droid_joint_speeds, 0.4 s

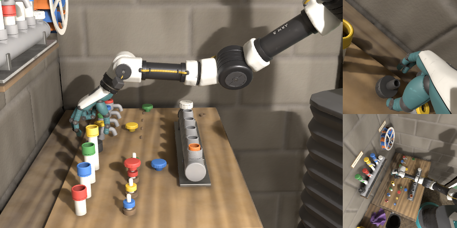R joints 34 38 55 33 -58 -2, 544 -589 76, 0 0 -100, 95 -32 0, 65, tips 15 7 125, 24 86 125, 6 87 125, -10 40 66, -21 39 59. Torso joints 387. Base. Camera 831 610 552, -39 -86 -33, -91 42 0

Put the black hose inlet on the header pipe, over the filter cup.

[-0.02, 0.01, 0.03, 0.00, -0.01, 0.01, 0.33, 0.000, 0.000, 0.000, 0.000, 0.000, 0.000, 0.000, 0.000, 0.000, 0.000, 0.000, 0.000, 0.000, 0.000, 0.000, 0.000, 0.000, 0.000, 0.000]
